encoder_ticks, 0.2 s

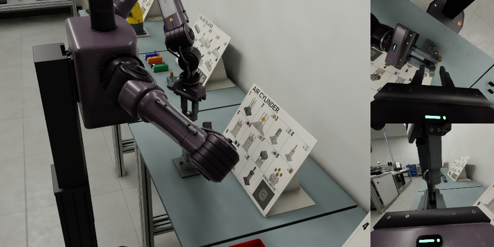R joints 62 61 -119 116 17 37 47, 321 -6 179, 0 100 0, 100 0 0, 15. L joints 141 1 -126 125 -35 26 -125, 320 -5 225, 0 0 -100, -42 91 0, 39. Torso joints 826. Base. Camera -108 -1211 966, 28 81 -52, 95 -32 0
2757,2741,697,3367,2245,2466,2584,15,3656,2062,620,3474,1647,2340,627,39,826,0,0,2048

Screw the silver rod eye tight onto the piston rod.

2756,2740,697,3366,2245,2467,2584,0,3642,2070,627,3470,1629,2337,740,39,826,0,0,2048
